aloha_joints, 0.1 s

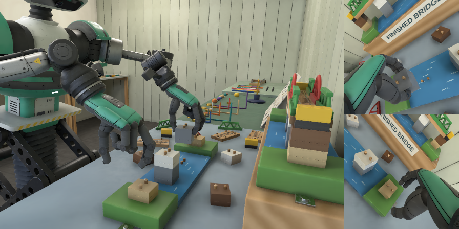R joints 49 63 -40 123 53 -72 34, 499 -205 125, 1 0 -100, 96 28 1, 59, tips 15 9 125, 24 83 126, 6 84 125, -10 40 66, -21 39 59. L joints 85 43 -84 116 43 -86 81, 517 93 110, 1 1 -100, -99 -13 -1, 45, tips 15 -16 124, 24 -77 125, 6 -77 125, -10 -42 56, -22 -42 51. Torso joints 216. Base. Camera 770 -601 331, -38 89 -23, 92 40 2
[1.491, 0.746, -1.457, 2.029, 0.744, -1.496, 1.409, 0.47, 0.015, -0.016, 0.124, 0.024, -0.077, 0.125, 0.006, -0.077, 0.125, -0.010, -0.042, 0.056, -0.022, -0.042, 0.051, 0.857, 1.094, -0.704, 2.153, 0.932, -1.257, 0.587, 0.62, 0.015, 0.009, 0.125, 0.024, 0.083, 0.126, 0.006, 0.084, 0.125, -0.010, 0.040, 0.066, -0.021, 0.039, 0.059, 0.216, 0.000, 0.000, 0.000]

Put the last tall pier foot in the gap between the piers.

[1.454, 0.671, -1.483, 1.948, 0.702, -1.407, 1.348, 0.32, 0.016, -0.030, 0.122, 0.023, -0.069, 0.125, 0.006, -0.070, 0.124, -0.010, -0.042, 0.056, -0.022, -0.042, 0.051, 0.858, 1.093, -0.704, 2.153, 0.933, -1.258, 0.585, 0.62, 0.015, 0.009, 0.125, 0.024, 0.083, 0.126, 0.006, 0.084, 0.125, -0.010, 0.041, 0.066, -0.021, 0.039, 0.060, 0.216, 0.000, 0.000, 0.000]
